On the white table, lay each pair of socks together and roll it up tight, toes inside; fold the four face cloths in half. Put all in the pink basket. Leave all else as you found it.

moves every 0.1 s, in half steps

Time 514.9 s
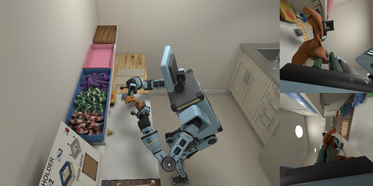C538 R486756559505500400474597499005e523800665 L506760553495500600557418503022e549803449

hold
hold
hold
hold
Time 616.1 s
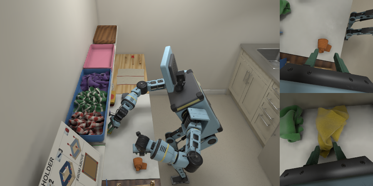C538 R435829542440576477465501594044e507774620 L505787458499594534600500504051e578758423

hold
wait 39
R500500500500500500497
R500500500500500500496
hold
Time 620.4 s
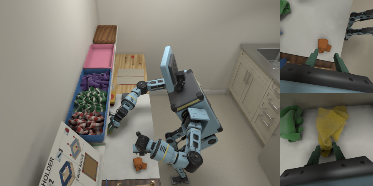C538 R435829542440576477465501594040e507774620 L505787458499594534600500504051e578758423

R497502501500500500497
hold
R500500500500500500497
hold
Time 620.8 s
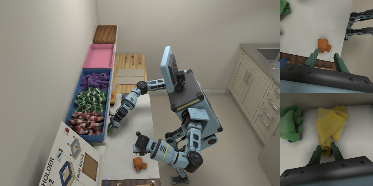C538 R434829542440576477465501594034e507774620 L505787458499594534600500504051e578758423

R500500500500500500497
hold
R500500500500500500497
hold
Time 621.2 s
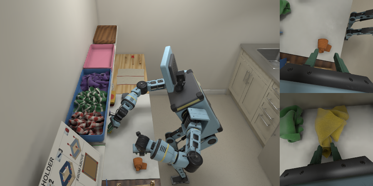C538 R435829542440576477465501594028e507774620 L505787458499594534600500504051e578758423

hold
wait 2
R500502500500500500496
hold
R500500500501500498496
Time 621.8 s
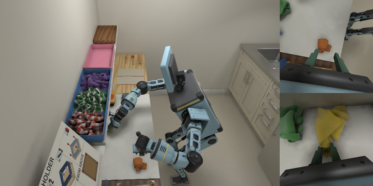C538 R435829542440576477465501594021e507774620 L505787458499594534600500504051e578758423

R500500500
R500500500500500500496
hold
R500502500500500500497
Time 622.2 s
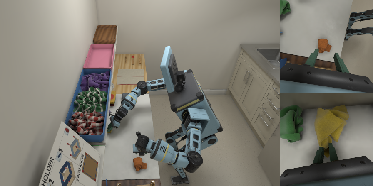C538 R435829542440576477465501594015e507774620 L505787458499594534600500504051e578758423

hold
R500500500
hold
R500500500500500500496
hold
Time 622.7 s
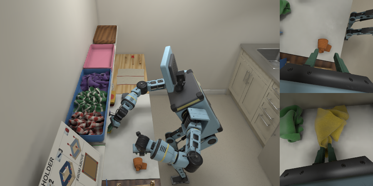C538 R435829542440576477465501594011e507774620 L505787458499594534600500504051e578758423

R500502500500500500497
hold
R500500500500500500497
hold
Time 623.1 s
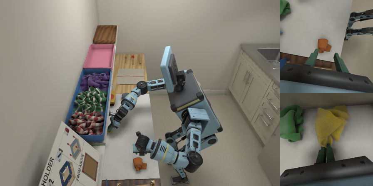C538 R435829542440576476464501593005e507774620 L505787458499594534600500504051e578758423

hold
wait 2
R504488505500500500506e497484505 L499496506503500499500
R510472507 L500492513506500501500
R518456509 L500490521511500501500
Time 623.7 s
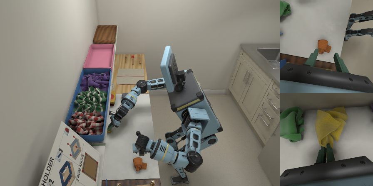C538 R435826543440576477465501594005e507771622 L504786459498593536600500504051e578758423

R527448510503500499500 L500488525513500500500
R527442512503502499500 L499486527513500500500
R532446513502504496500 L499486527513498500500
R536448513502506496500e499462522 L498488529513498500500
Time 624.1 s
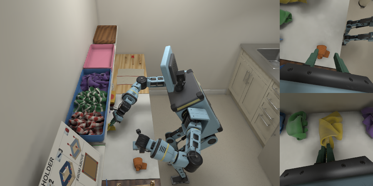C538 R442815545440577478466500594005e506764628 L504784465498589545600500505051e578758423

R541448513503508495500e499462518 L498486529513500500500
R543454514502510492500e501462514 L497486528513500500500
R544454512501510494500e502464513 L495486527513500500500
R544452512501510494500 L497486528512500499500
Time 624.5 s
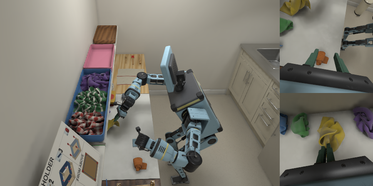C538 R451804548441579483472500596005e506756632 L504781471497584554600500505051e577758424

R545458513502510492500 L497488526512500499500
R545454513501510494500 L495488527512500502500
R545454513501510494500 L495488527512500502500
R544452512504510493500 L497486528512500499500
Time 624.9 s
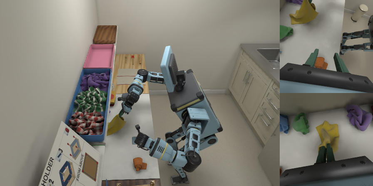C538 R461794551444582488480501598005e507750634 L503778477497579561600500505051e575758424

R544454512504510493500 L497486528512500499500
R542454511501512494500 L497488528512500499500
R538452514500516491500e508462498 L495488527513500500500
R538448514501520489500 L495486527513500500500
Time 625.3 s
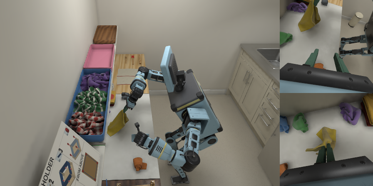C538 R470784554448585494489500599005e508743635 L502775483497573568600500505051e574758424

R535446514499524488500 L496486525511500501500
R533444515499528488500 L497486526511500501500
R531444514499528488500 L495486527513500500500
R533444515499528488500 L495488527513500500500
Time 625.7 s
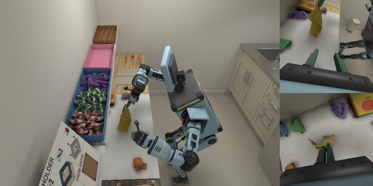C538 R477772558455589503509501600005e510736632 L501772489497567574600500504051e573759425

R531444514499528488500e517454489 L495486527511500501500
R531446514499528488500e524442493 L497486528511500501500
R531446514499528488500e523450492 L497486528513498500500
R526450511497528489500 L496488525513498500500
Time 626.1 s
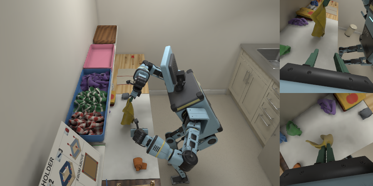C538 R484760561464593511530500595005e514726631 L500769495496560580600500505051e571759425

R521454507497528489500 L496486525512500499500
R515462506497530489500 L496486525512500499500e493496501
R512464504494530490500e516472488 L495486527512500499500e495494502
R508466502492530489500e519468490 L495486527512500502500
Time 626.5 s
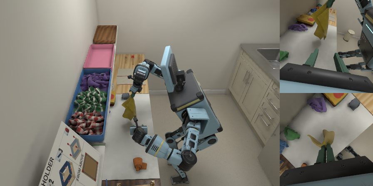C538 R488751562475596514550500587005e517720628 L499766500496553585600499505051e570759426

R506468501494530490500e516476488 L497486528512500502500
R507470499494530490500e510486485 L496486525512500499500
R505470498494528490500e508490486 L496486525512500499500
R504478500495522493500e504494488 L497490519509500500500
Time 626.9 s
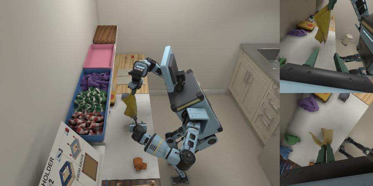C538 R489745563485598514568500573005e520716625 L498763506496545589600500505051e568759426

R503484499496516495500e504494493 L498492512506500501500
R502492501 L499496506
hold
R500500500500502500500
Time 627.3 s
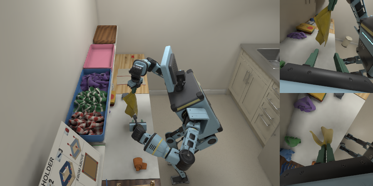C538 R490742563488598513573500568005e520716624 L497762508496543590600500505051e567759426

hold
hold
hold
hold
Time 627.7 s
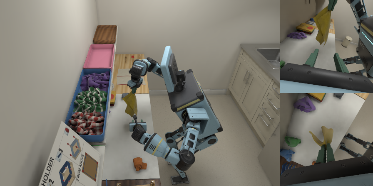C538 R490742562488598513574500568005e520716624 L497762508496543590600500505051e567759426

hold
hold
hold
hold
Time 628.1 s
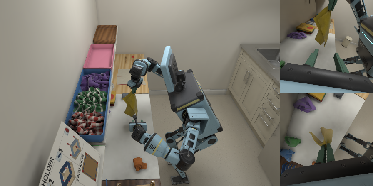C538 R490742562488598513574500568005e520716624 L497762508496543590600500505051e567759426

hold
hold
hold
hold
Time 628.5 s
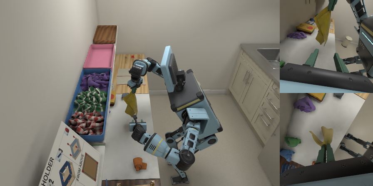C538 R490742562488598513574500568005e520716624 L497762508496543590600500505051e567759426

hold
hold
hold
hold
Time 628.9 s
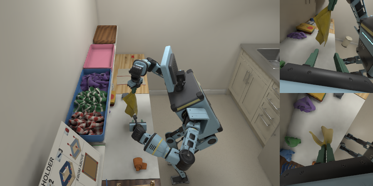C538 R490742562488598513574500568005e520716624 L497762508496543590600500505051e567759426

hold
hold
hold
hold
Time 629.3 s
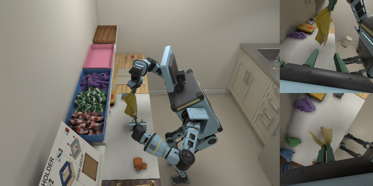C538 R490742562488598513574500568005e520716624 L497762508496543590600500505051e567759426

hold
hold
hold
hold
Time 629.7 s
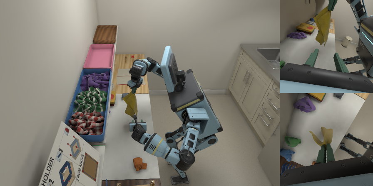C538 R490742562488598513574500568005e520716624 L497762508496543590600500505051e567759426

hold
hold
hold
hold
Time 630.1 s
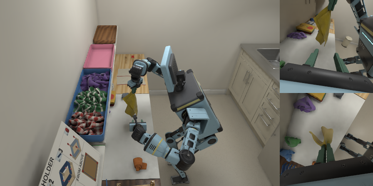C538 R490742562488598513574500568005e520716624 L497762508496543590600500505051e567759426

hold
hold
hold
R501500503500494500500 L499500502
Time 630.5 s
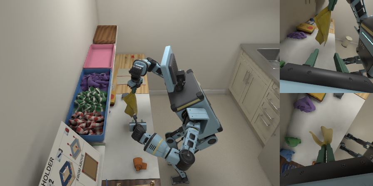C538 R490742563488598513573500568005e520716624 L497762508496543590600500505051e567759426

R502498505500486500500 L500498504502500501500
R503498506500480500500 L499498506
R503498506500476500500 L500496504
R502498508500472500500 L500496504503500499500
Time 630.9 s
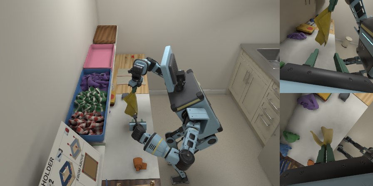C538 R490742564486598511562500579005e520716627 L497762509496542591600500505051e567759426

R504496509500472500500 L501496507
R504496509500472500500 L501498507
R504498509500472500500 L499496506
R504498509498472499500 L500496504502500501500
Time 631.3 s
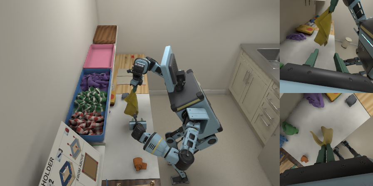C538 R491741566484598508543500590005e519717630 L497761510496541591600500505051e566759427

R502496508500472500500 L500496504502500501503
R502496508500474500500e502498517 L500496504
R505496507500474500500 L499496506503500499500
R505496507500472500500 L499496506
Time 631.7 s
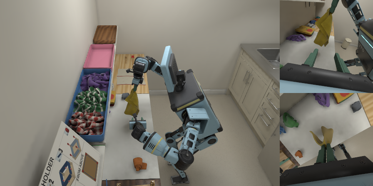C538 R492741568483599505524499597005e519717634 L497760511496539592600500505054e566759427

R505498507500472500500 L499498506
R504498509500474500500 L499496506502500501500
R504498509500474500500 L502496505
R502496508500472500500 L502496505
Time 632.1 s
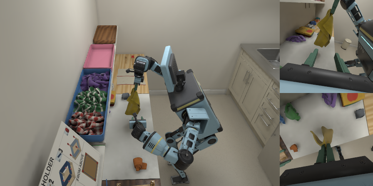C538 R493740569483599501504499600005e518719637 L497759512496538592600500505054e565759427

R502496508500472500500 L499496506502500501503
R503498506498472499500 L499496506
R503498506497472501500 L500498504
R503496506499472502500e501502514 L500496504503500499500
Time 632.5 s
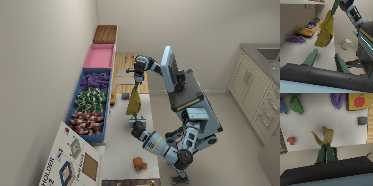C538 R493739571483598497482500598005e517721640 L497759514496538593600500505057e565759427

R503496506500474500500e507492513 L501496507
R503496506500474500500 L501496507
R503496506500472500500 L499496506
R502498505500472500500 L499496506502500501500
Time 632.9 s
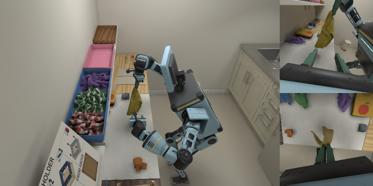C538 R494739572484599494463500593005e518721643 L497758515496537593600500505057e564759428

R502498505500472500500 L499498506
R503498506500474500500 L500498504503500499500
R503496506500474500500e501504512 L500496504503500499503
R503496506500472500500e506496514 L500496504
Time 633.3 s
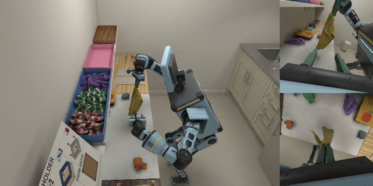C538 R495738573486599491445500583005e517722645 L497757516496535594600500505060e564759428

R503496506499472502500e511488517 L499498506
R503496506499472502500 L499498506
R503496506500474500500 L500496504503500499500
R502498505500480500500 L500496504
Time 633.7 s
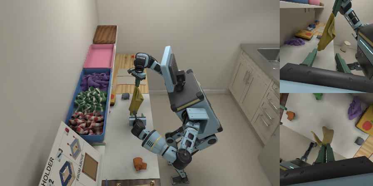C538 R495737575487599488429499571004e518721647 L497756517496534594600500504060e563759428

R501500503500486500500
R502500501500492500500
hold
hold
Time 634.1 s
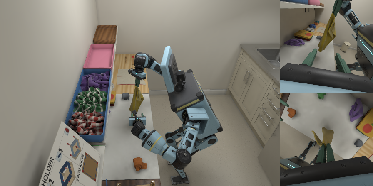C538 R496737575488599488426499567004e518722648 L497756518496534594600500504060e563759428

L500500500
hold
hold
hold
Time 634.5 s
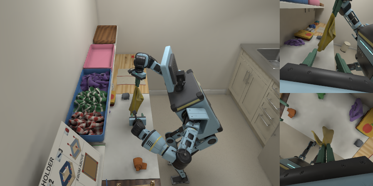C538 R496737575488599488426499567004e518722648 L497756518496534594600500505060e563759428

hold
hold
hold
hold
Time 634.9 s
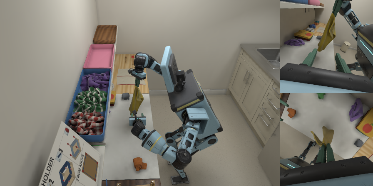C538 R496737575488599488426499567004e518722648 L497756518496534594600500505060e563759428

hold
hold
hold
hold
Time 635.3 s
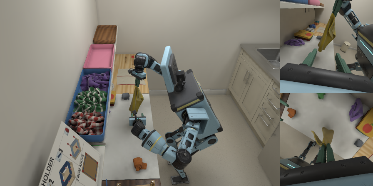C538 R496737575488599488426499567004e518722648 L497756518496534594600500505060e563759428

hold
hold
L501496512500500500497
L500492525
L500490538497500501497
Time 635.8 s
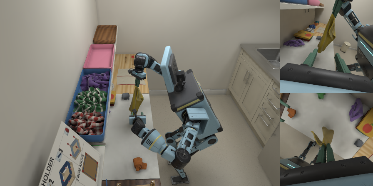C538 R496737575488599488426499567004e518722648 L497755521496534594600500505054e561759429

L500488546
L501486548497500501497e475482514
L501486548e474480515
L500486550497500501497
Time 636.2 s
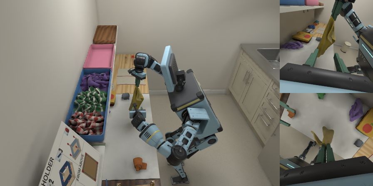C538 R496738575488599488426499567004e518722648 L497752532496536593600500505048e556756432

L500488550
L499486549498500499497
R500498500 L501490548
L501496548500498500497
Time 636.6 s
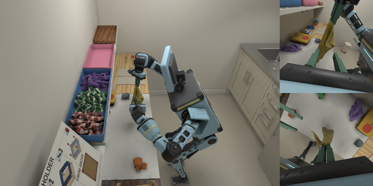C538 R495737575488599488426499567004e518722648 L497750543496537593600500504042e549753436

L501500548e478482520
L500506547499500502500
L500512547
L500516547
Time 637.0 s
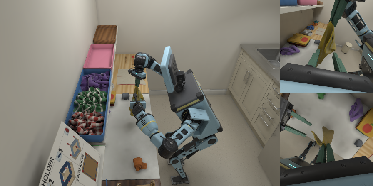C538 R496737575488599488426499567004e518722647 L496751553495537593600501505042e543751441

L500518546
L501512537500500500497
L500508525
L501506512
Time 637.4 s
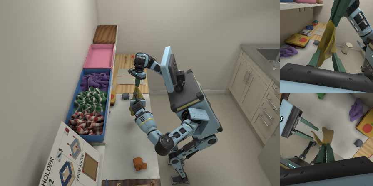C538 R496737575488599488426499567004e518722647 L496754560496538593600501505039e539750445

hold
L500500500
hold
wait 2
L498500499500500500496
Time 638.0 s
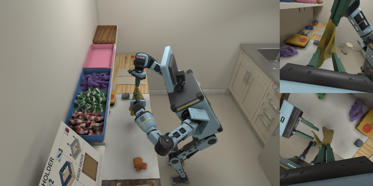C538 R496737575488599488426499567004e518722648 L496754561495538593600501505039e538750445

hold
L500500500500500500496
L500500500500500500496
hold
